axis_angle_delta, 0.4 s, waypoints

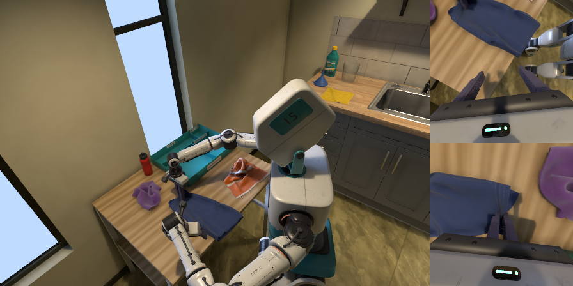R 614 -128 19, -4 9 -100, 87 -48 -8, 10. L 451 163 131, -5 -37 -93, -98 -17 12, 100. Base. Camera 156 739 1132, 21 -76 -62, -97 -21 -7

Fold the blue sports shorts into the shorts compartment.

right position: -0.4 0.1 -0.4; rotation: 0.33 0.94 0.00 0.7; gripper: 0.5
left position: 0.0 0.0 0.0
